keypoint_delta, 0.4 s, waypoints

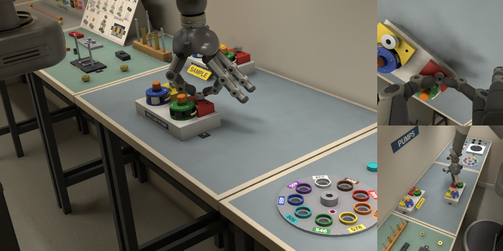R -21 520 1246, 0 100 0, 94 0 -33, 18, tips 0 -23 158, 30 122 160, 0 18 160, -30 118 162. Base. Camera 602, -4 44 90, 100 10 0

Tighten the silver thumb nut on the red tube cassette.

R500500500514500497486500504t500504498i500495504m500495497r500502497 B500500500
